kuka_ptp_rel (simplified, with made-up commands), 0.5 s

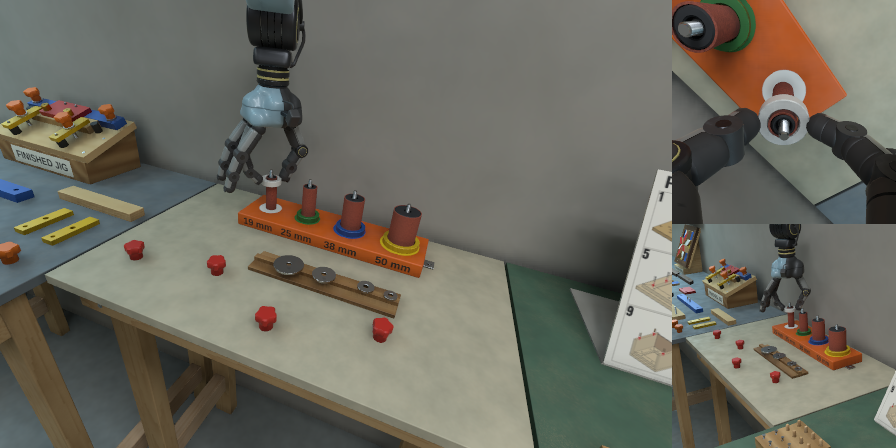R joints 39 44 31 101 -31 44 -118, 709 -201 113, 0 0 -100, -57 82 0, 36, tips 0 -31 176, 30 95 177, 0 28 178, -30 94 176. Torso joints 571. Camera 49 -370 384, 87 2 -49, 9 -99 12

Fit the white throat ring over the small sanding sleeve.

PTP_REL {A1 -1.65, A2 3.70, A3 -2.44, A4 0.09, A5 -2.24, A6 -3.95, A7 1.68}
GRIP(21.6)
